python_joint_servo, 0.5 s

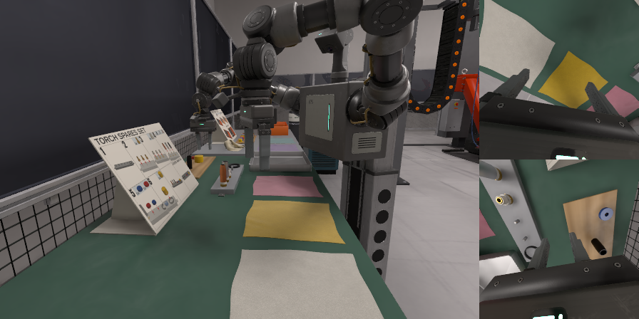R joints 119 24 -121 91 -71 26 -97, 569 -235 139, 0 1 -100, 95 -32 0, 40. L joints -40 139 44 101 -74 33 140, 504 384 216, 0 0 -100, 0 -100 0, 110. Torso joints 676. Base. Camera 667 945 349, -21 -95 -23, -97 22 -3
right.servo_j([2.083, 0.426, -2.117, 1.595, -1.236, 0.461, -1.697])
right.gripper.move(0.040)
left.servo_j([-0.706, 2.432, 0.775, 1.767, -1.297, 0.575, 2.448])
left.gripper.move(0.110)
torso.move(0.676)
base.move(0.000, 0.000, 0.000)

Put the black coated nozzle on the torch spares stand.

right.servo_j([2.039, 0.458, -2.280, 1.288, -1.212, 0.535, -2.037])
